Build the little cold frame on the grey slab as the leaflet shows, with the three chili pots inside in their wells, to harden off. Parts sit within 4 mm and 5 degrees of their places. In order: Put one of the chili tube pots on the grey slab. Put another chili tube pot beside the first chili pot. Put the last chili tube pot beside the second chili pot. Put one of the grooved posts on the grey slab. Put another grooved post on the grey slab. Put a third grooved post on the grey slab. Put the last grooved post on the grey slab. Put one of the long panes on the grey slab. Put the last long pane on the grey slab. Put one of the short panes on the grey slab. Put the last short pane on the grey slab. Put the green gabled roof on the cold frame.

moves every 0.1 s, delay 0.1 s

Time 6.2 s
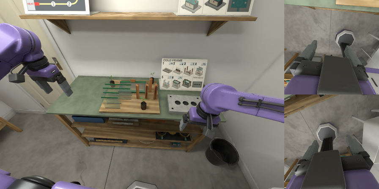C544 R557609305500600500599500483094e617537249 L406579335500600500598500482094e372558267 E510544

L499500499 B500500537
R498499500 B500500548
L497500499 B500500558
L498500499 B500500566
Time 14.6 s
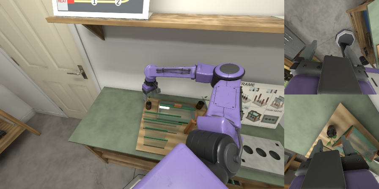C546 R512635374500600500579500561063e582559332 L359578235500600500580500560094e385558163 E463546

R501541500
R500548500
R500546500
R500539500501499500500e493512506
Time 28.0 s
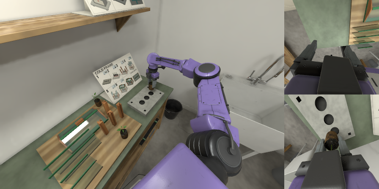C546 R519635407500600500439500579044e566564340 L358578235500600500580500560094e385558163 E463546

R503534513501479500500
R502532509501485500500
R501528506
R501519502
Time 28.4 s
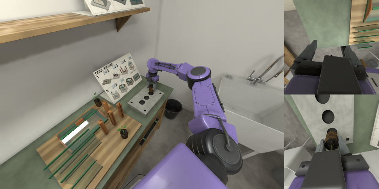C546 R520645411500600500423500564044e562569341 L358578235500600500580500560094e385558163 E463546

R500511501
R500504500
hold
hold
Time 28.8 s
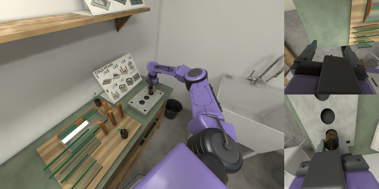C546 R520650411500600501421500561044e561571342 L358578235500600500580500560094e385558163 E463546

hold
R500502500500499500500
R500504499
R500506499
R500507499
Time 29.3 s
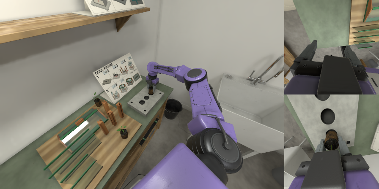C546 R520651411500600501420500561044e560571342 L358578235500600500580500560094e385558163 E463546

R500508500
R500508500
R500507500
R500507500
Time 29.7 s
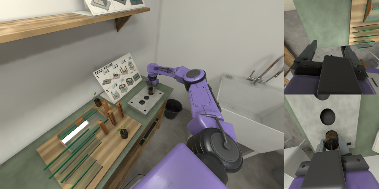C546 R520654411500600501420500561044e560572342 L358578235500600500580500560094e385558163 E463546

R500507500
R500508500
R500508500e499507501
R500508500
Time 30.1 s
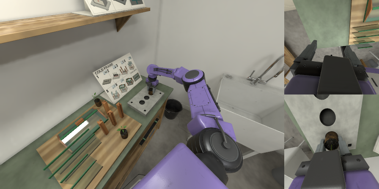C546 R520656411500600501420500561044e559573342 L358578235500600500580500560094e385558163 E463546

R500507500
R500506500
hold
hold
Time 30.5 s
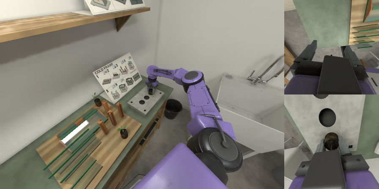C546 R520658411500600501420500561044e559574342 L358578235500600500580500560094e385557163 E463546

hold
hold
R500501500500500500516
hold
hold
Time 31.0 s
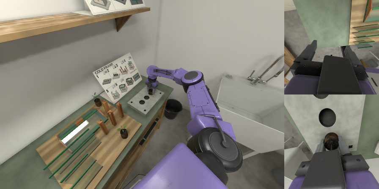C546 R520658411500600501420500561044e559574342 L358578235500600500580500560094e385557163 E463546

hold
hold
hold
R500489499
R500477500
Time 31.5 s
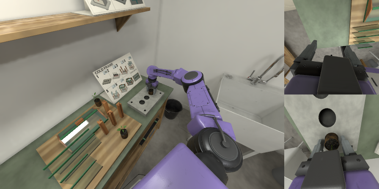C546 R520658411500600501420500561060e559574342 L358578235500600500580500560094e385557163 E463546

R500462500
R500451499
R498443496499503500500
R495440492499506500500e511478496
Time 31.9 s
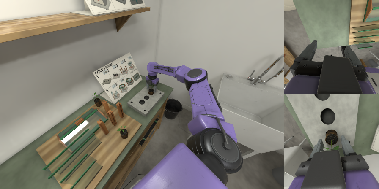C546 R520649411500600501420499561060e561570342 L358578235500600500580500560094e385557163 E463546

R490449486499512500500
R486461481499517500503
R483472477499521500500
R482478475499523500500
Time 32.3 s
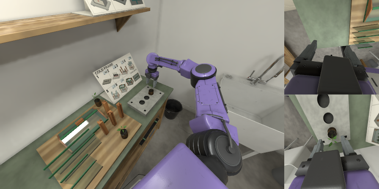C546 R517633408500600501427499568062e565564340 L358578235500600500580500560094e385558163 E463546

R481481474499523500500
R481482474499523500500
R481482474499523500500
R483483476499521500500
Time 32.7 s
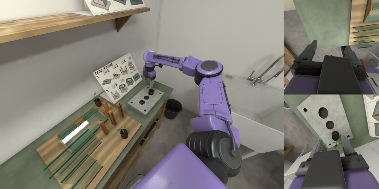C546 R511626400500600500446500584063e567559338 L358578235500600500580500560094e385558163 E463546

R486486480499518500500
R490489485499513500500
R493493491500508500500
hold
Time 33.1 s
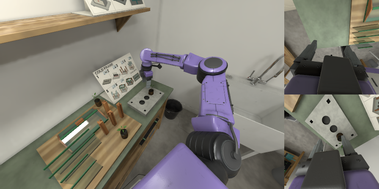C546 R507621394500600500465500594063e568555337 L358578235500600500580500560094e385558163 E463546

R499499498500502500500
hold
hold
R500500500
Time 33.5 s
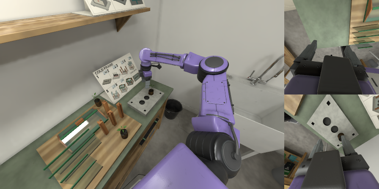C546 R506620392500600500468500595063e568555337 L358578235500600500580500560094e385558163 E463546

hold
B500500507
B500500521
L500500499 B500500537
R497499499 B500500549
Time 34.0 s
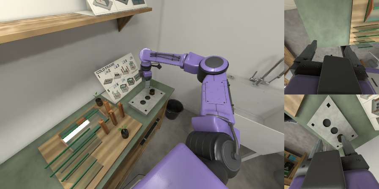C546 R506621392500600500468500595063e568555337 L358578235500600500580500560094e384558162 E463546

L498501497 B500500560
B500500568
L500500498 B500500573
R500500499 B500500574
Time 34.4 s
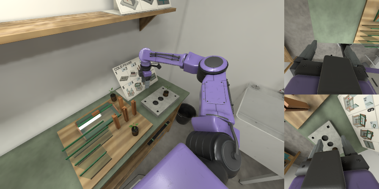C546 R505620393500600500468500595063e568555337 L358578234500600500580500560094e385558162 E463546

B500500572
B500500567
B500500559
B500500549
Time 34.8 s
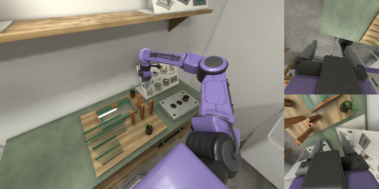C546 R505620392500600500468500595063e568555337 L359578234500600500580500560094e385558162 E463546

R501500501 L501499501 B500500536
R502500501 L501499502 B500500522
hold
R503500501
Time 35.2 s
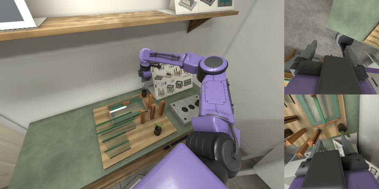C546 R505620393500600500468500595063e568555338 L359578234500600501580500560094e385558163 E463546

L501500502
hold
hold
hold
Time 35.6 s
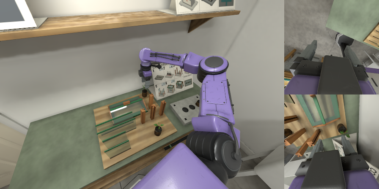C546 R506620392500600500468500595063e568555337 L358578235500600500580500560094e385558163 E463546

R500507509
R500516519
R499527532
R498534539
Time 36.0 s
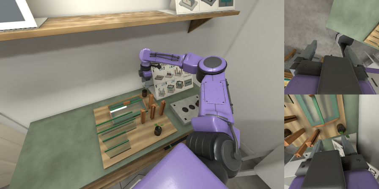C546 R506622395500600500468500595063e566555338 L358578235500600500580500560094e385558163 E463546

R498535536
R499530528
R500520517
hold
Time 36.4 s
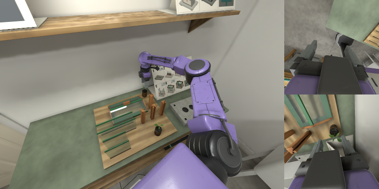C546 R505632405500600499468501595063e557560341 L359578235500600500580500560094e385558162 E463546

hold
hold
hold
hold
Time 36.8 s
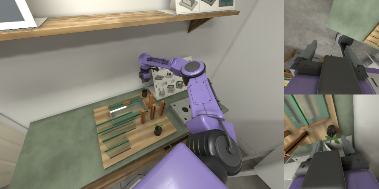C546 R505635408500600500468500595063e554562342 L358578235500600500580500560094e385558163 E463546

R499513500501499500500
R499526501
R499541500
R499549501e491523504
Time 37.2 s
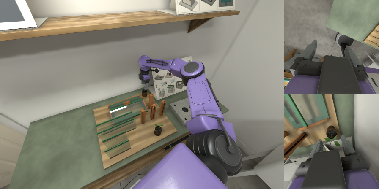C546 R505639408500600500467500595063e554563342 L358578235500600500580500560094e385558163 E463546

R500547500e492523504
R500539500
R500526500
R501515500
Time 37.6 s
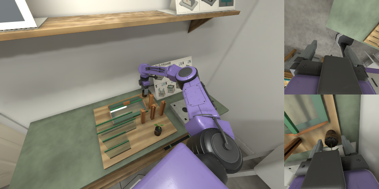C546 R505653408500600500467500594063e551570343 L359578235500600500580500560094e385558162 E463546

hold
R500503500
hold
R500501500500500500477
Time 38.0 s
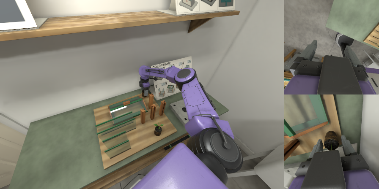C546 R505656408500600501467499595063e551571343 L359578235500600500580500560094e385558163 E463546

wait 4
R500500500500500500494
hold
hold
R500488499
R500474497
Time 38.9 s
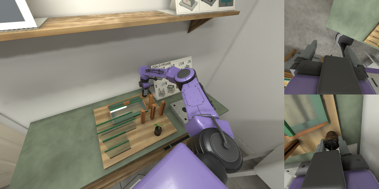C546 R505656408500600500467500595044e550572343 L359578235500600500580500560094e385558163 E463546

R500457488
R501445478
R501440468e535469490
R501441463e535472488
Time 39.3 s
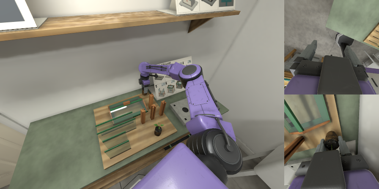C546 R505646405500600501467499595044e556565342 L359578235500600500580500560094e385558162 E463546

R501451466e529480489
R500463473
R500477483
R500488491
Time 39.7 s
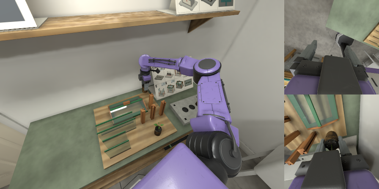C546 R505629395500600501467499595044e566557339 L358578235500600500580500560094e385558163 E463546

hold
hold
hold
B500500499
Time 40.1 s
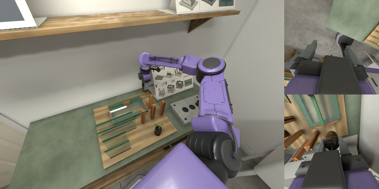C546 R505626393500600501467499595044e567556338 L359578235500600500580500560094e385557163 E463546

B500500489
B500500471
R502500500 B500500455
L502499503 B500500449
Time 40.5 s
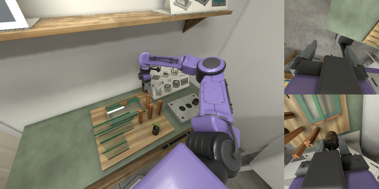C546 R505626393500600501467499595044e566556339 L359578235500600501580500560094e387558161 E463546

R503501501 B500500453
B500500468
L499500498
R497498498 L498501496
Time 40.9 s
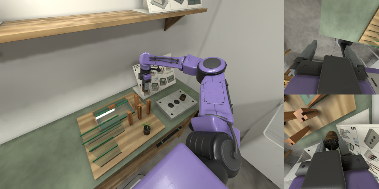C546 R505627392499600500467500595044e566556337 L358578235500600500580500560094e384557162 E463546

hold
hold
hold
hold
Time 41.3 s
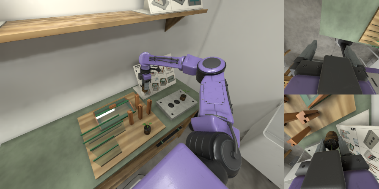C546 R505626393500600501467499594044e568556338 L359578235500600500580500560094e385558163 E463546

hold
L499500499
hold
hold
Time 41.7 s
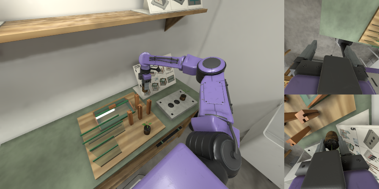C546 R505626393500600501467499595044e567556338 L359578235500600500580500560094e385558163 E463546

R500500500
hold
hold
hold
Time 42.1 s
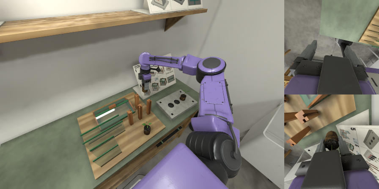C546 R505626393500600501467499595044e567556338 L358578235500600500580500560094e385558163 E463546

R510502498500499500500
R522506497500498500500
R540511496500496500500
R552514495500495500500
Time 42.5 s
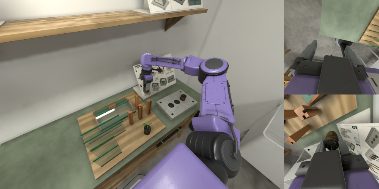C546 R509627392500600501466499594044e570557337 L359578235500600500580500560094e385557163 E463546

R561516494500494500500
R565518493499494500500
R566519493499494500500
R566519493499494499500
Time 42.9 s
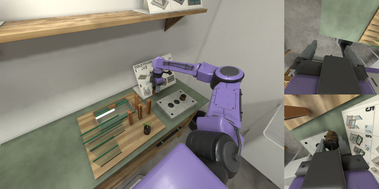C546 R527632390499600501460499592044e583562332 L358578235500600500580500560094e385557163 E463546

R567519492500493499500
R567519492500493499500
R568519492500493500500
R567520493499494500500
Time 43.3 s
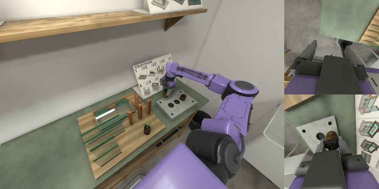C546 R548638388500600501454499589044e597573322 L358578235500600500580500560094e385558163 E463546

R564520493500494499500
R559521494500495499500
R543523495500496499500
R526523497
